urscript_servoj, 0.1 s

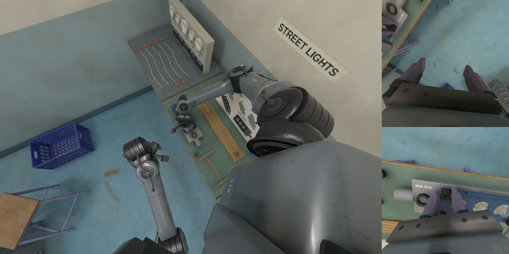R joints 24 51 -61 93 -61 -36 -141, 343 -307 856, 0 0 -100, 96 -29 0, 31. L joints 14 -7 -45 99 12 -115 34, 388 -53 1056, 0 0 -100, 0 100 0, 94. Torso joints 619. Base. Camera 183 -50 1725, 15 -31 -94, -91 -42 0
servoj([0.4268, 0.8973, -1.0657, 1.6301, -1.0673, -0.6317, -2.4676]) # right
rq_move(171) # right
servoj([0.2456, -0.1238, -0.7769, 1.7349, 0.2038, -2.0042, 0.5956]) # left
rq_move(0) # left
set_torso([0.619])
set_base([0.000, 0.000, 0.0000])

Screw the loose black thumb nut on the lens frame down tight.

servoj([0.4237, 0.8970, -1.0622, 1.6305, -1.0681, -0.6331, -2.4512]) # right
rq_move(201) # right
set_base([0.000, 0.000, 0.0001])
